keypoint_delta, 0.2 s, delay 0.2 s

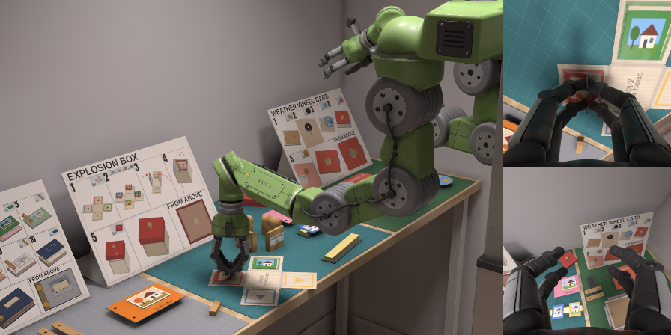R 237 393 2072, -49 58 66, 80 0 60, 66, tips 19 -41 146, 18 41 146, -18 41 146, -18 -41 147. L -63 802 1624, -2 100 0, 99 2 -10, 0, tips 18 6 146, 18 -6 145, -18 -6 145, -18 6 146. Base. Camera 833, 0 32 95, 100 1 0

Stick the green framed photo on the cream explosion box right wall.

R500500500496500497504500503t500499500i500500500m500500500r500500500 L491509500520499498520502498t501485492i500516492m501514493r501484492 B500500500
